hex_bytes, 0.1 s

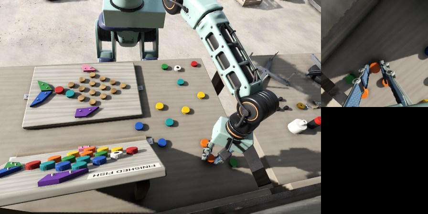R 253 597 200, -3 99 -11, -95 0 32, 30. Base. Camera 639, 11 83 55, 99 -13 0

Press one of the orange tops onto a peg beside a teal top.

7EC8C877F800800800FFA800800800
